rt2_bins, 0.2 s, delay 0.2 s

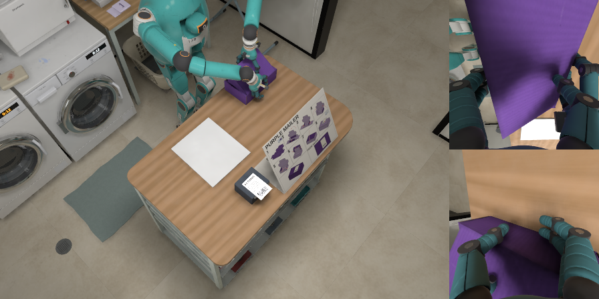R 606 -3 925, 12 47 -87, 14 -88 -46, 50, tips 0 -34 145, 12 33 147, -12 33 147. L 492 11 990, 4 -8 -100, 100 -6 4, 94, tips 0 57 145, 12 -54 147, -12 -54 146. Base. Camera 1334 -1056 2575, -34 34 -87, 75 66 -4

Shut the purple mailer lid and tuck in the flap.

0 128 128 128 128 128 128 153 128 128 128 128 128 128 128 128 128 128 128 128 128 128 128 97 128 126 128 128 128 128 128 129 129 128 128 128
